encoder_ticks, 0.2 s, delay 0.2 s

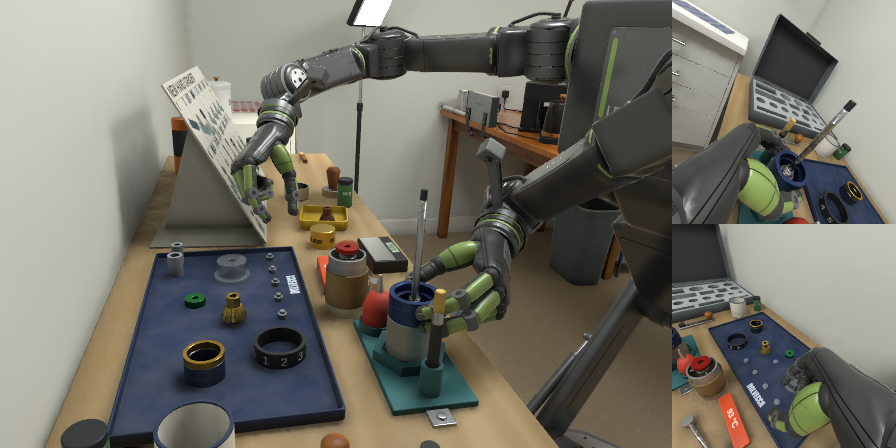R joints 83 63 -92 87 112 -40 8, 550 -261 97, -12 49 -86, 97 23 -1, 20, tips 15 22 124, 15 72 125, 6 44 74, -10 40 66, -22 39 59. L joints 89 -1 -127 102 31 -109 -143, 519 25 75, 90 -23 -37, -24 -97 1, 47, tips 15 -16 124, 24 -78 125, 7 -79 125, -10 -43 56, -22 -42 50. Torso joints 370. Base. Camera 859 405 350, -49 -80 -35, -86 51 3
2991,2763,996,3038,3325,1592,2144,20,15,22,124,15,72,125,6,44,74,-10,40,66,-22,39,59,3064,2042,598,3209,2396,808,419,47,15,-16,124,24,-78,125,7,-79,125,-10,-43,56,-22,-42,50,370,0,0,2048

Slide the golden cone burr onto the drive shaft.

3011,2573,985,2868,3318,1594,2177,20,15,22,125,15,71,125,6,44,75,-10,40,66,-21,39,60,3066,2042,598,3210,2397,806,419,33,17,-47,116,23,-62,122,6,-63,122,-10,-43,55,-22,-42,51,368,0,0,2048
